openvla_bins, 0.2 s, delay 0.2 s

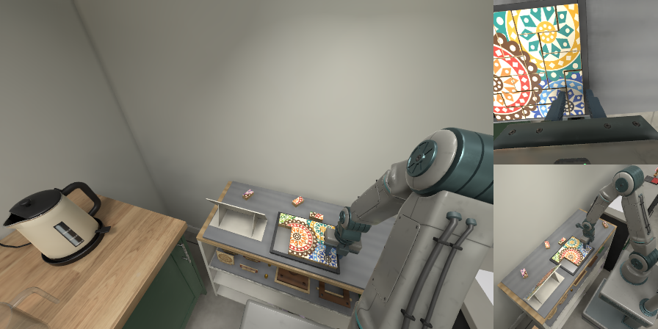R 336 343 694, 1 78 63, 95 19 -24, 36. Base. Camera 1556, 0 -78 -62

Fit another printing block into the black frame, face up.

128 116 120 128 125 126 100 128 128 128
